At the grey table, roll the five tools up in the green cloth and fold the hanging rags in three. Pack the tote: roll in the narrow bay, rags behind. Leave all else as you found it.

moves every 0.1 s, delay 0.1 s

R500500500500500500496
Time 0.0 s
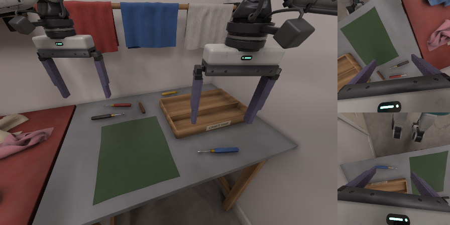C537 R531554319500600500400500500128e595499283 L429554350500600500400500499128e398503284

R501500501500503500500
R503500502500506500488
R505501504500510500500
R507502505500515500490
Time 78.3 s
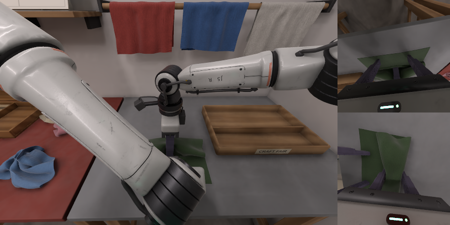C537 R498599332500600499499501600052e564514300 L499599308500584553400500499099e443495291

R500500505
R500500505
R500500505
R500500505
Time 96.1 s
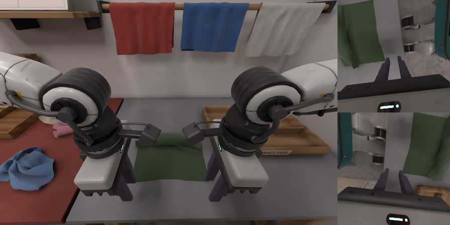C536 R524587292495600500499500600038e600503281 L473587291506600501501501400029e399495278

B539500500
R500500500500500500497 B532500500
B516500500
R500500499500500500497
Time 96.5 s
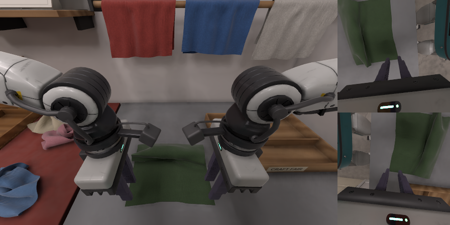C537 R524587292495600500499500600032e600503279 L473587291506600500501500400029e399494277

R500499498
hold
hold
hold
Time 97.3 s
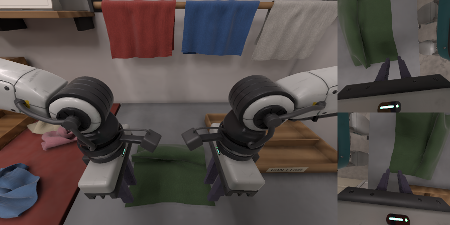C537 R524591292495600500499500600029e600504282 L473591291505600500501500400029e400495280

R500516500 L500516500
R500515500 L499516500
R500510501 L500510500
hold
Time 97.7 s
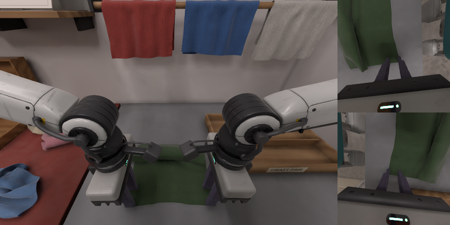C537 R524598292496600500499500600029e598507285 L472598291505600500501500400029e402498283

R500500500
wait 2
R500502500 L500503500
R500505500 L500506500
R500507500 L500508500
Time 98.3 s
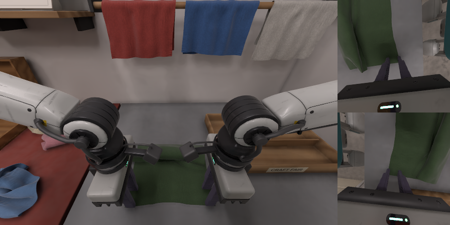C537 R524598292496600500499500600029e598508285 L473599291505600501501501400029e402499283

R500506500 L500507500
R500505500 L500507500499500500497
R500505500500500500497 L500506500499500500500
R500504500 L500505500
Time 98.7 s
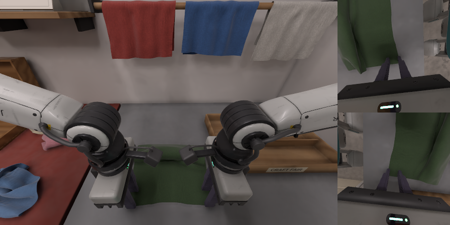C536 R524600292496600500499500600029e598509286 L473600292505600500501500400029e402500285

R500503500 L500504499
R500502500500500500496
L500503500500500500497
R500501501500500500497
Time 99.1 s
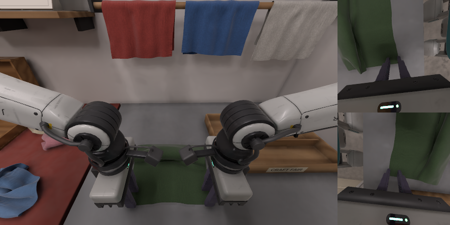C536 R524600292496600501499499600025e598508286 L473600292504600500501500400026e403499285

R500501502499500500495 L499503501499500500497
L499502502
R500502502500500500496 L500503503500501500496
R500502503 L500503503
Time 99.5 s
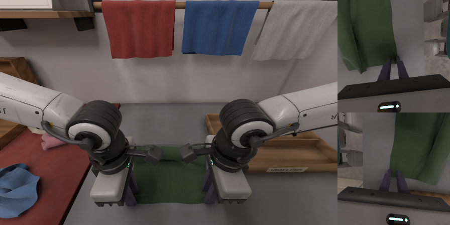C537 R524600293496600500499500600020e598509286 L472600292504600500501500400020e403500285

R500502503500500500496 L500503503500500500496
R500502503 L500503503
R501502503500500500497 L500503503500500500497
R501502503 L500502503
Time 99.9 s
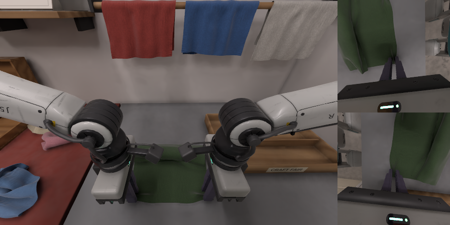C536 R524600294496600500500500600012e598509287 L473600293504600500501500400012e403500285

R500503503500500500497 L499503503500500500497
R500503503 L499503503
R500502503 L500503503500500500497
hold
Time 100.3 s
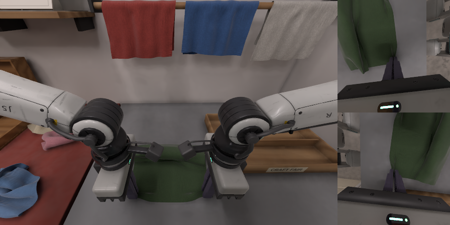C536 R524600295496600500499500600006e598509287 L473600294504600500501500400002e403500285

R500502501500500500497
R500502501500500500504 L499502501500500499504
R501502500500500500504 L499503501
hold
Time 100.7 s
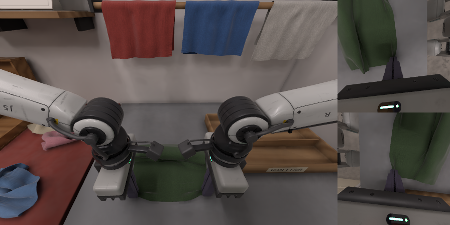C536 R524600295496600500500500600003e598509287 L473600294504600500501500400002e402500285

hold
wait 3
R501499501 L499499501
R502494501 L499494502
R502488502 L499489504499501500500
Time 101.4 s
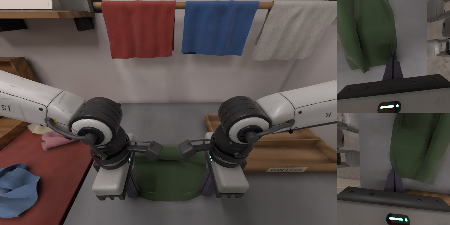C537 R524600295496600500500500600003e598509286 L472600294505600500501500400002e402500285

R501484503 L498485504499501501500
R501484505499500500500 L499484506
R501484505 L500484507
R500485506 L500485507499500500500
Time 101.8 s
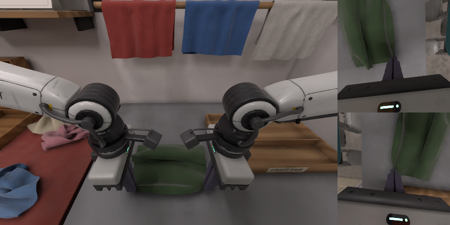C537 R525593297496600500500500600003e600507284 L472593297504600499500499400002e400498282

R500485508499500500500 L500485508
R500486509 L499486509499500500500
R500487510499500500500 L500487509
R500488511 L500488511499500500500
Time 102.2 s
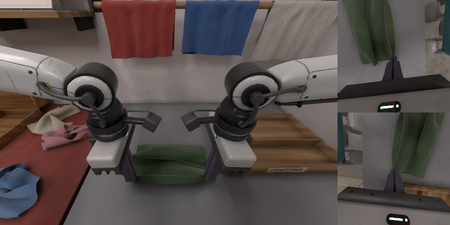C537 R525587300495600498500502600003e600506283 L472587300504600498500498400002e400498281

R500488512498500500500 L500488512498500501500
R500489513 L500490512498500500500
R500491513498500500500 L500491513498500500500e504498501
R500492514e494497502 L500491514
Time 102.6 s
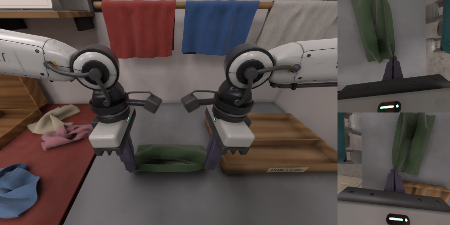C537 R525582305495600496500504600003e599505284 L472582305504600496500496400002e400498282

R500492514498500500500e493497503 L501492515499500500500
R500493514498500500500e493499504 L500493515498500500500
R499494515498500500500 L500494515498500500500
R500495516498500500500 L500495515498500500500
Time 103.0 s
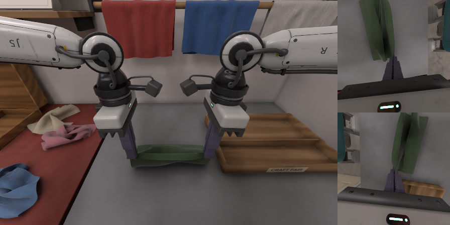C537 R525578311496600493499507600003e596504285 L472578311504600493500493400002e403498283

R500496516498500500500 L500496516498500500500
R500498516498500500500 L500498516498500500500
R500500516498500500500 L500500516498500500500
R500503516498500500500 L500503516498500500500
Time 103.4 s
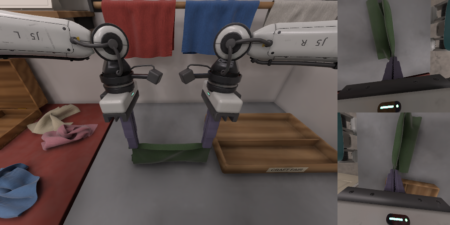C537 R525576318495599489499511599003e593505288 L472576318504599489500489401002e405499286

R500504516498500500500 L500505516498500500500
R500506515498500500500 L500506515498500500500
R500507515498500499500 L500507515498500500500
R500508515498500499500 L500508515498500500500
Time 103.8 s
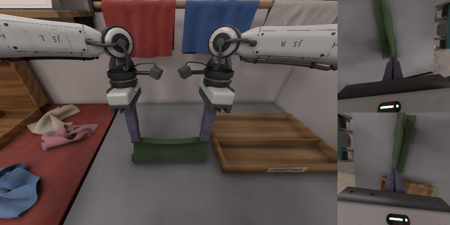C537 R525578326495599485499515599003e588509292 L472578326504599485500485401002e410504291

R500508514498500500500 L500508514498500501500
R500508514498500500500 L500508514498500501500
R500509514498500500500 L500509514497500500500
R499510513497500500500 L500510513497500500500
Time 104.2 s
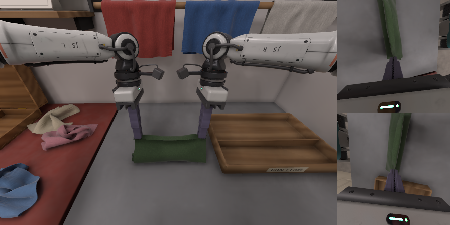C537 R525581332496598482499518598003e584512295 L472582331504598482500482402002e414507293

R500510512497500500500 L500510512497500500500
R500509511498500500500 L500509511498500500500
R500508510498500500500 L500508509498500500500
R500507507 L500507507
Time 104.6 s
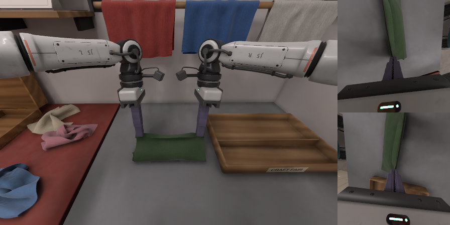C537 R525586337496597478499522597003e579516298 L472586337504597477500477403002e419512297

R500505505499500500500 L500505505499500500500
hold
L500501501
R500500500
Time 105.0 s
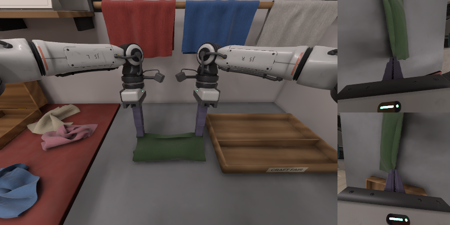C537 R525588339496597476499524597003e577518299 L472588339504597476500476403002e421514298

hold
hold
hold
hold
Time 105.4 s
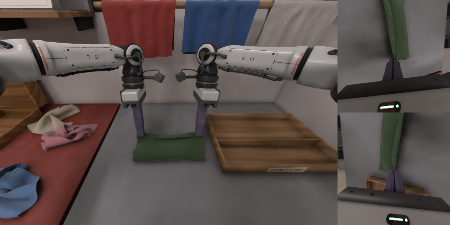C537 R525588339496597476499524597003e577518299 L472588339504597476500476403002e421514298

R500501501499500500500 L500500502499500500500
R500502503498500500500 L500501504498500500500
R500504506498500500500 L500504505498500500500
R500505507498500500500 L500505506498500500500
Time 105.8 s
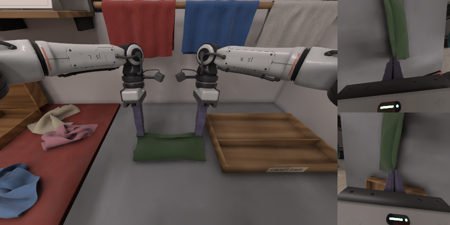C537 R525588340496597474499526597003e575519300 L472588340504597474500474403002e422515299

R500506506 L499505506
R500506506499500500500 L500506506498500499500
R500506506499500500500 L500507505
R500507505498500500500 L500507505499500500500
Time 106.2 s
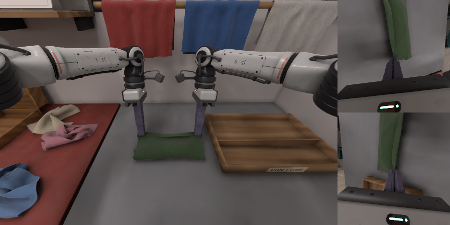C537 R525591343496596472499528596003e572521301 L472590343505596472500472404002e426518300

R501508504 L500507505499499501500
R501508504 L500508504
R500508504499500499500 L499508503499500500500
R500508503 L499508503
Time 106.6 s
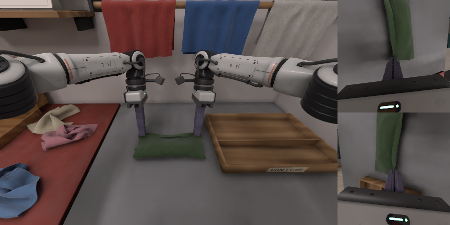C537 R525594345496595470499530595003e567525302 L472594345505595470501470405002e429522302

R500508502 L500508502
R500507501 L501506501
R500505501 L500505501
R500504501 L500504501499500500500
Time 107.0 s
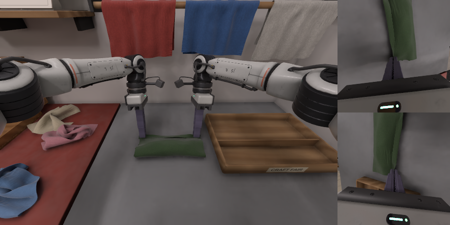C537 R525597346496595469499531595003e566526303 L472597345505595469501469405002e430524302

L500502500
hold
hold
hold
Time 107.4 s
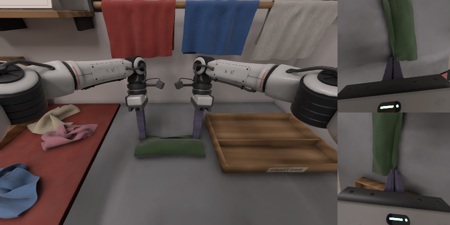C537 R525598346496595469499531595003e566527303 L472598345505595468501468405002e431525302

hold
hold
hold
hold
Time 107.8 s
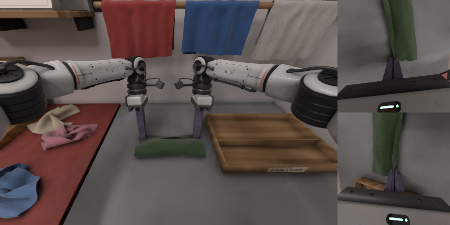C537 R525598346496595469499531595003e566527303 L472598345505595469501468405002e431525302

R500500500499500500500
hold
hold
hold
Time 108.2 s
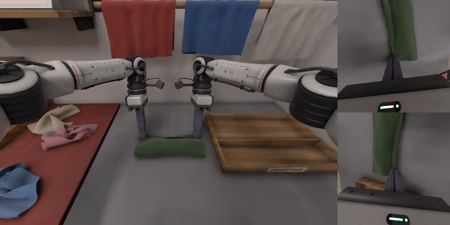C537 R525598346496595468499532595003e565527303 L472598345505595469501468405002e431525302

hold
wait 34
R500499501501501501510 L500500502501500500510
R500499502501501501516 L500499503501500500516
R500498503501500500500 L500499503502500500500
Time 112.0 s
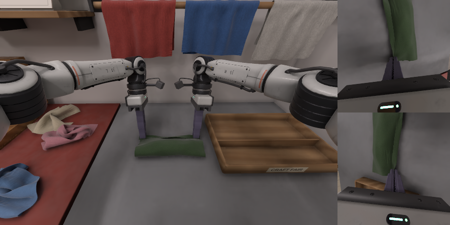C537 R525598346496595469500531595003e566527303 L472598346505595469501469405002e431525302

R500499503 L500499503
hold
L500500501
hold
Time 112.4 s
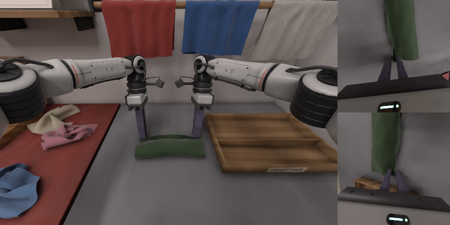C537 R525597347496595470500530595019e566527303 L471597347505596471501471404018e430524302

R500500501501500500500 L500500501501500500500
R500500504503500500500 L500500504503500500500
R500499508505500500500 L500500508505500500500
R500500511506500500500 L500500510505500500500e501493499
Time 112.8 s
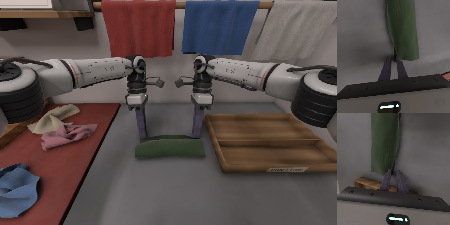C537 R525598348496596472500528596019e566527303 L471598348505596473501473404018e430524302

R500500511506500500500 L500499511506500500500e499493499
R500499511505500501500 L500498511506500500500e497496499
R500498510505500500500 L499499510506500500500e496496499
R500497510506500500500 L500498510506500500500
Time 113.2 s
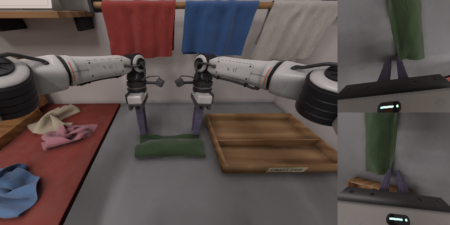C537 R525597353495598480499520598019e567525302 L471597352505598481501481402018e429522302

R500495509506500500504 L500495509506500500500
R499491505505500500500e505489497 L496488505507500500500
R498486500504500500515e506485496 L490481501508500499504
R496479496505500499500 L481475497511500499500
